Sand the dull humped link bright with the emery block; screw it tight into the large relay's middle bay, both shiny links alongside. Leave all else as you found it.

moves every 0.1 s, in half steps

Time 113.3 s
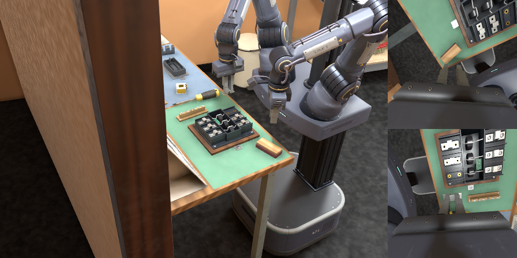C539 R531731590505600492411501455011e554632659 L567724541500600500501500600020e636632552

R522512431496488500500 L527490476500464500500
R517506455 L527490476500466500500
R510502477498496501500 L529488476500466500500
R503500492 L531488475500466500500
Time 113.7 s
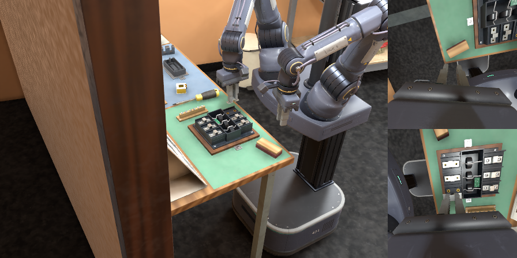C539 R534733581505599491413500451011e553634650 L573722536499600500475500597020e641632554

L532488472500466500500
L532488472500468500500
L527488476499474498500
L521492483499482498500
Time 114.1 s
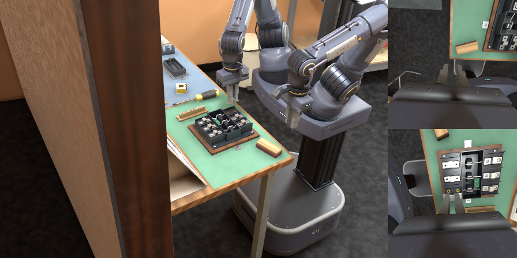C539 R534733581505599491413500451011e553634650 L579720529500600500454500589020e646631557

L512496491500492500500
hold
hold
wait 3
R500500504 L501498504
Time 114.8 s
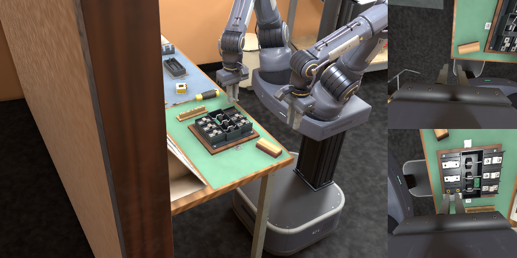C539 R534733581505599491413500451011e553634650 L580720528500600500452500588020e646631558

hold
hold
R501498502
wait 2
R501508502
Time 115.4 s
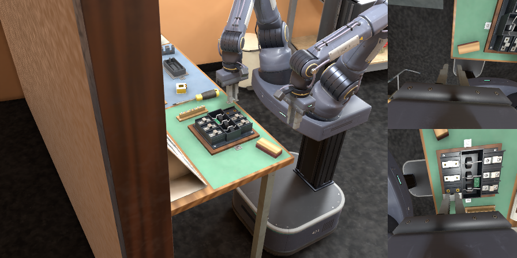C539 R534733581505599491413500451011e553634650 L580720529500600500452500588020e646631558

R501518502
R498534501
R498546501
R501540502
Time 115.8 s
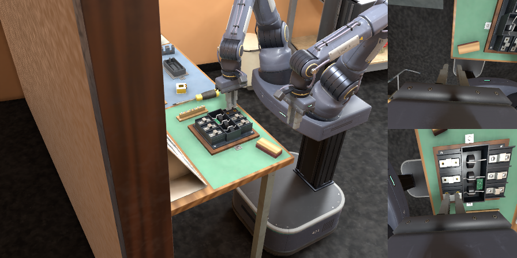C539 R533741581506599491413500451011e551636646 L580720529500600500452500588020e646631558

R501526502
R501514502 L501498504
hold
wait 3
R501500502
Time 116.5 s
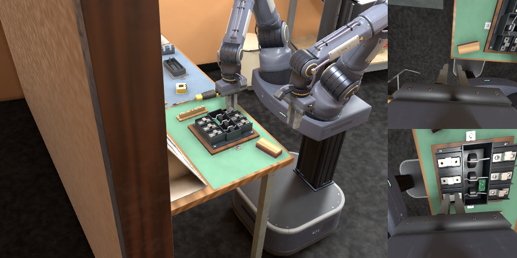C539 R534744581505599491413500451011e550637644 L580720529500600500452500588020e646631558

R501504502
R501508504
R501508504
R501506502
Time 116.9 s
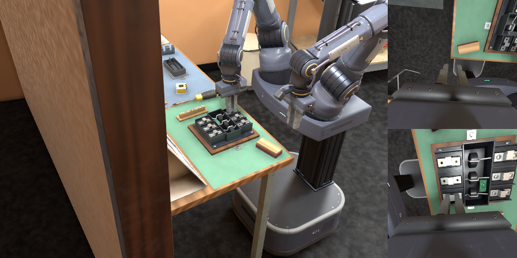C539 R534745581505599491413500451011e550637644 L580720529500600500452500588020e646631558

R501506502
R501498502
hold
hold
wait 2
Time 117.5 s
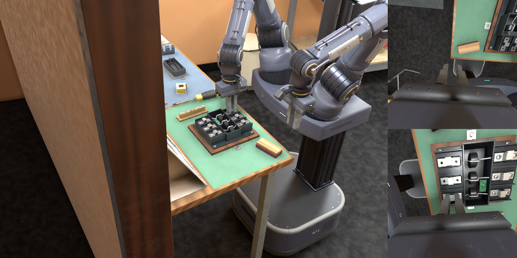C539 R534745581505599491413500451011e550637644 L580720529500600500452500588020e646631558

hold
R501500502500500500510
R501500502500500500509
hold
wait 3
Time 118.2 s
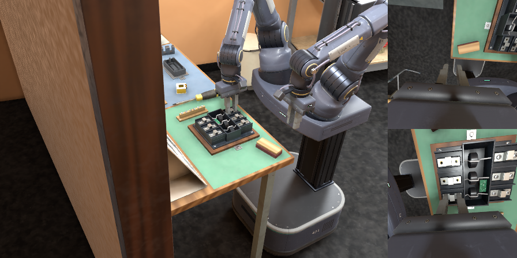C539 R534745581505599491413500451020e550637644 L580720529500600500452500588020e646631558

R501492502
R501480502
R495466504500504500500
R486454508500508500500
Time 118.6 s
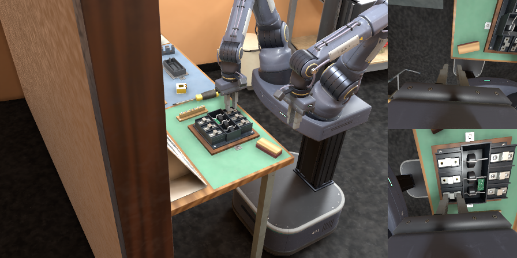C539 R533741581505599491412500452020e551636646 L580720529500600500452500588020e646631558

R477456511502518499500
R471474514504528499500
R471488514504534499504
R473494513504536499500
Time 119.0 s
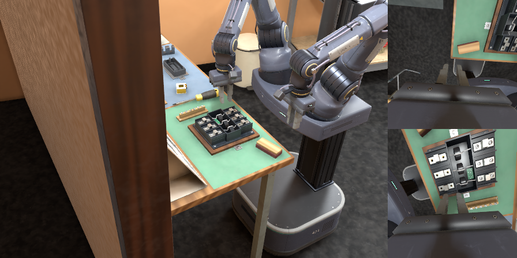C539 R527735583505600492405502469020e551635649 L580720529500600500452500588020e646631558

R475496512504534499507
R477498511504534499500
R477498511503536501503
R477498511503536501500
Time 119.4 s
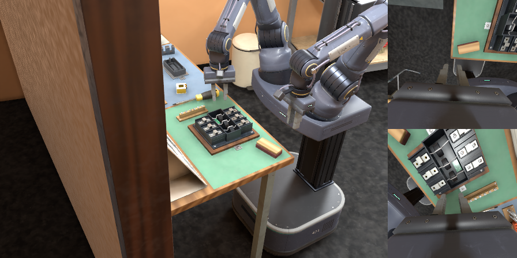C539 R521735586503600494400503496030e552635648 L580720529500600500452500588020e646631558

R478498511504534499500
R478498511504534499500
R478500509502536499505
R480500510503536501500
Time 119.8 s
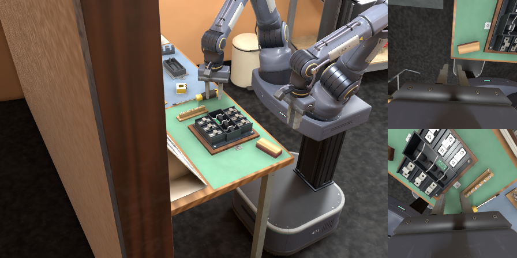C539 R516735587503600495403504523035e552635646 L580720529500600500452500588020e646631558

R480498510504536500500
R480498510502534499500
R477498511502534499505
R477500511503536501500
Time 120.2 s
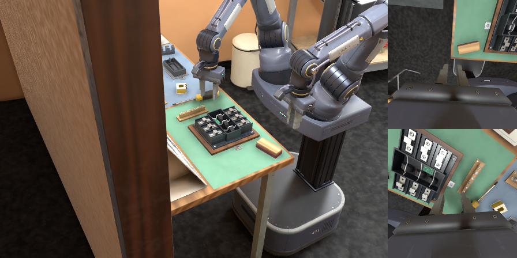C539 R511734589502600497413503549040e552636645 L580720529500600500452500588020e646631558

R478500511503536501500e506504483
R478498511503534501500
R477498511503534501500
R475500512503534501500
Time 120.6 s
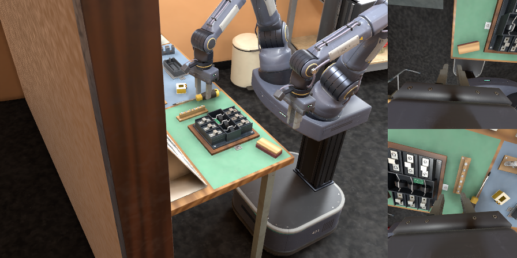C539 R506735591501600499429501571040e552637642 L580720529500600500452500588020e646631558

R473500513503534501500
R473498513503532501500
R478498511501524502500
R484498508500516500500
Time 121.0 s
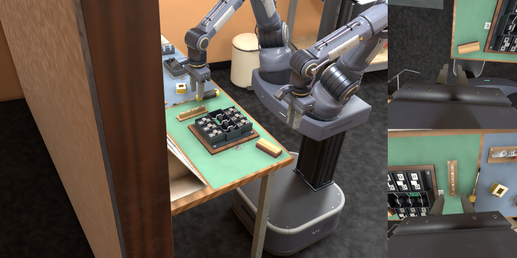C539 R500735594500600500447500585040e552638639 L580720529500600500452500588020e646631558

R491500506500508500500
hold
hold
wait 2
R501498502
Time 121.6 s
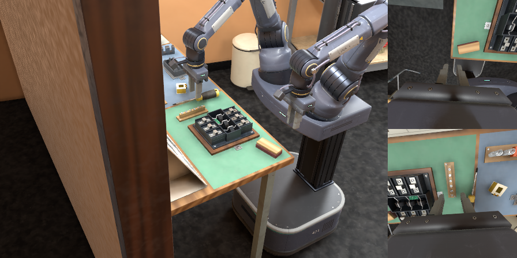C539 R499735594500600500450500587040e551638639 L580720529500600500452500588020e646631558

hold
hold
R509502505500500500496
R519510510500500500485
R530524516
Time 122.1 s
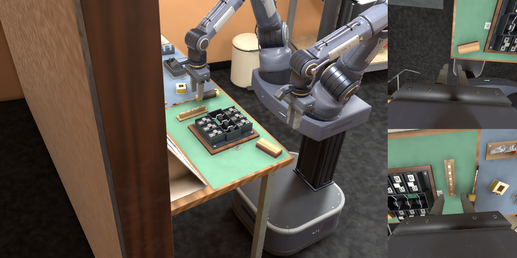C539 R502736595500600500450500587036e552638640 L580720529500600500452500588020e646631558

R535536518500500500477
R527546513
R513552506
R506544504
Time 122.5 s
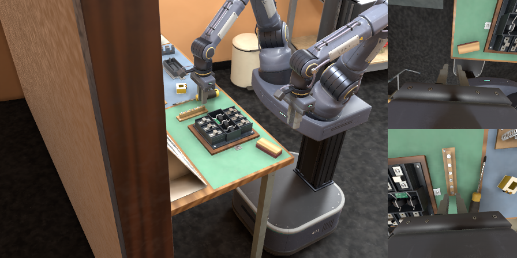C539 R506747597500600501450499587017e552638638 L580720529500600500452500588020e646631558

R503530503
R501520502
R501516502
R501508502
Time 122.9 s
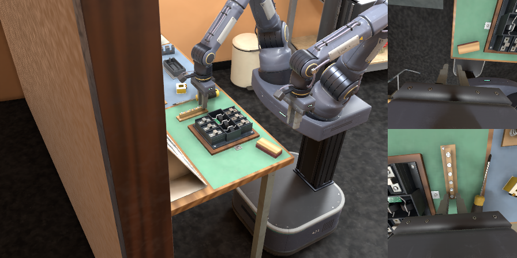C539 R506752597500600501450499587017e550640636 L580720529500600500452500588020e646631558

hold
hold
R501498502498500501483
hold
R501498502500500500500
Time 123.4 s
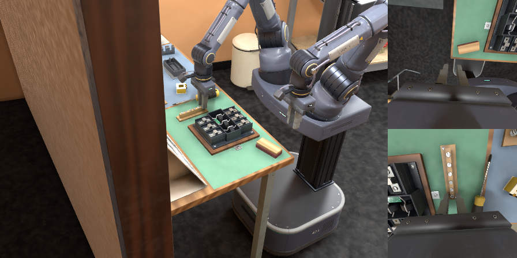C539 R506752597500600500450500587017e550640636 L580720529500600500452500588020e646631558

hold
R501500502
hold
hold
hold
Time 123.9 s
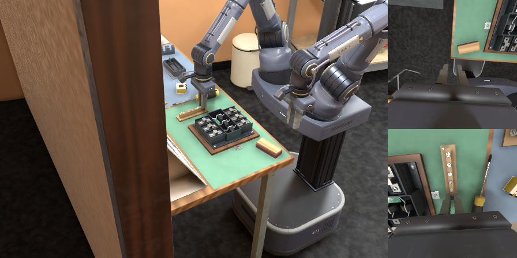C539 R506752597500600500450500587008e550640636 L580720529500600500452500588020e646631558

hold
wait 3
R501488502
R501474502
R503454501
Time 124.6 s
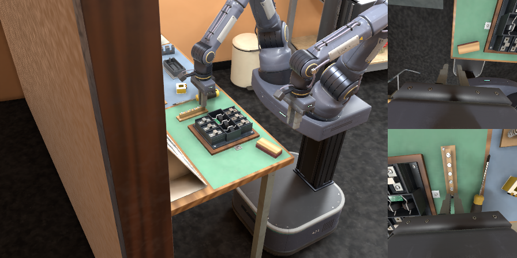C539 R506749597500600500450500587008e551639637 L580720529500600500452500588020e646631558

R508440499
R529438491
R552448479
R572470470
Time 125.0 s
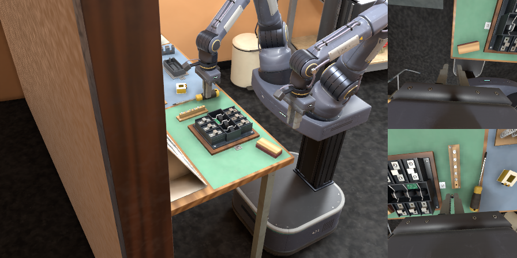C539 R512737595500600500450500587008e557635642 L580720529500600500452500588020e646631558

R583488465e546490491
R585498464
R583504465
R571514472
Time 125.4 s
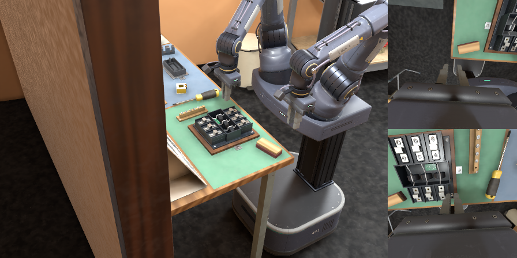C539 R530736586500600500450499587008e567633640 L580720529500600500452500588020e646631558

R554526479
R530528488
R510522498
R501512504
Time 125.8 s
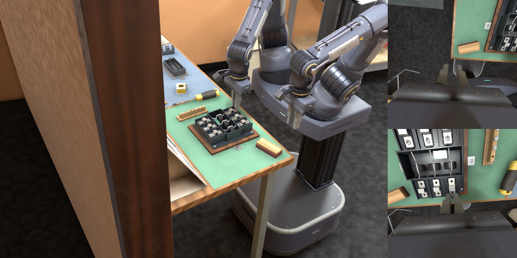C539 R538741583500600500450500587008e569634636 L580720529500600500452500588020e646631558

hold
hold
hold
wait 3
R501504502
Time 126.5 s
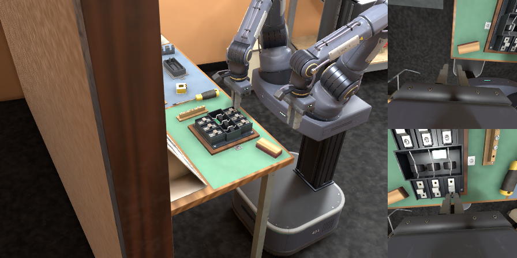C539 R538742583500600500450500587008e569634636 L580720529500600500452500588020e646631558

R501508502
R501510502
R501508502
R501506502
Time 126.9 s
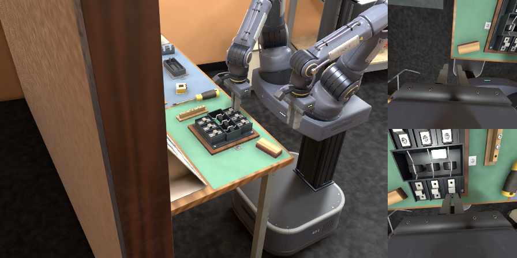C539 R538744583500600500450500587008e568635635 L580720529500600500452500588020e646631558

R501506504
hold
R501500502
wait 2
R501498502500502500510
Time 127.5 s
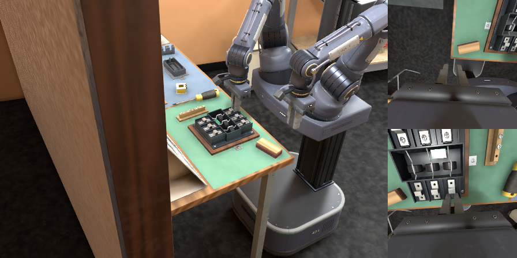C539 R538745583500600500450500587008e568635634 L580720529500600500452500588020e646631558

R501498502500502500507
hold
hold
hold
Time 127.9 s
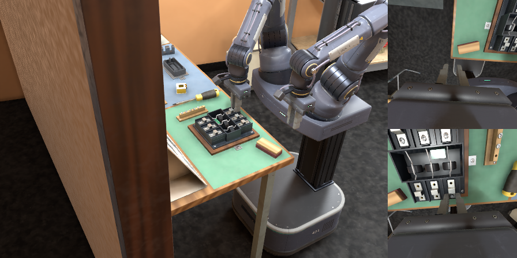C539 R538745583500600501451499587016e568635634 L580720529500600500452500588020e646631558

hold
hold
hold
R500498504
R500486504
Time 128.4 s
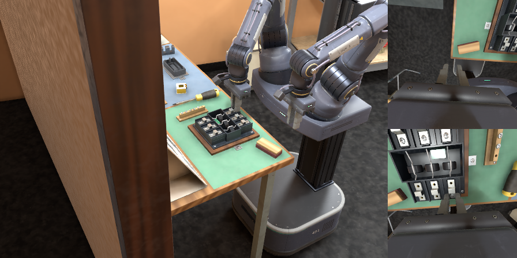C539 R537744583500600501451500587015e568635634 L580720529500600500452500588020e646631558

R493474505
R467472513
R436476523
R416486531
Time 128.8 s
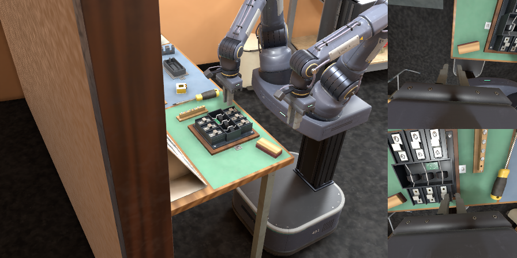C539 R528739586500600500451500587015e565634638 L580720529500600500452500588020e646631558

R404494536500500500503
R401502537
R408510534
R429528526498500501500
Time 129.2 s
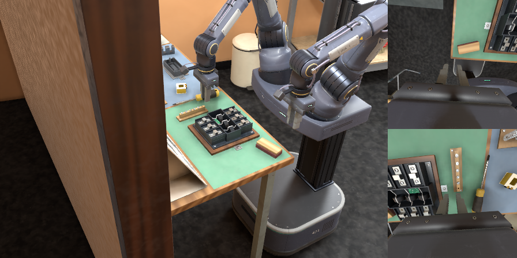C539 R507741594500600500451500587018e554637639 L580720529500600500452500588020e646631558

R452544519
R480542508
R495534504
R501526502
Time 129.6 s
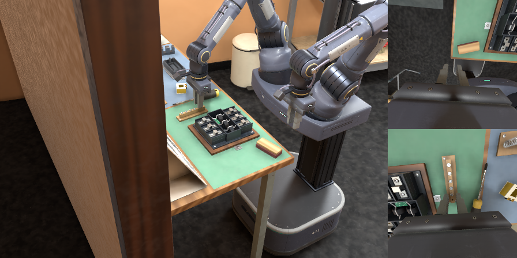C539 R502749595500600500451500587018e548641636 L580720529500600500452500588020e646631558

R501518502
R503510501
hold
hold
R501498502500500500482
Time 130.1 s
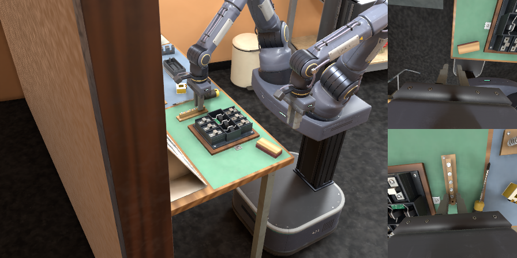C539 R502752595500600500451500587018e547642635 L580720529500600500452500588020e646631558

hold
hold
hold
hold
hold
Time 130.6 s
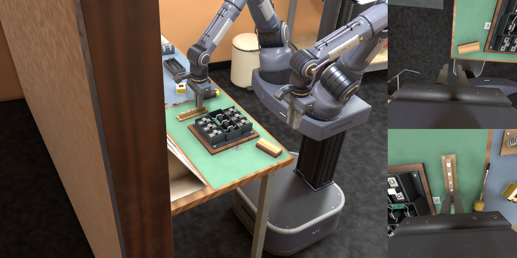C539 R502752595500600500451500587008e547642635 L580720529500600500452500588020e646631558

hold
hold
R501486502
R501470502e516490507
R506442500
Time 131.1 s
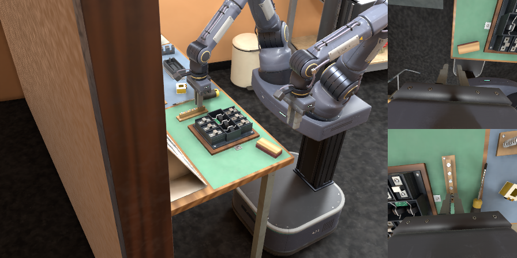C539 R502747595500600500451500587008e549641635 L580720529500600500452500588020e646631558

R517426493
R544438481
R574462464
R590482456
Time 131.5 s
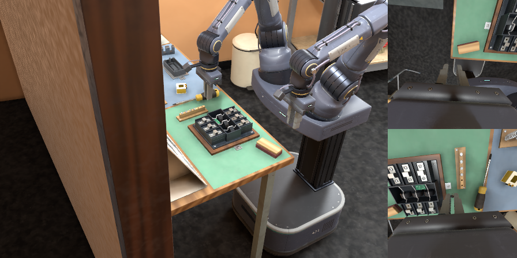C539 R514736589500600500451500587008e557636639 L580720529500600500452500588020e646631558

R598492453
R598498453
R595502456
R583512461
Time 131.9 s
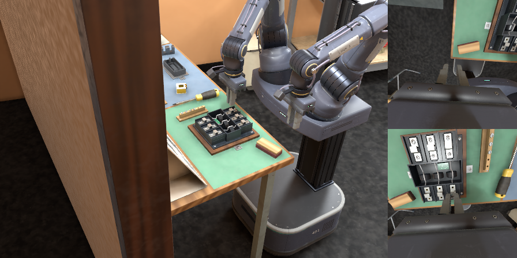C539 R535736579500600500451500587008e567635636 L580720529500600500452500588020e646631558

R570522466
R540526482
R517526495
R503516503
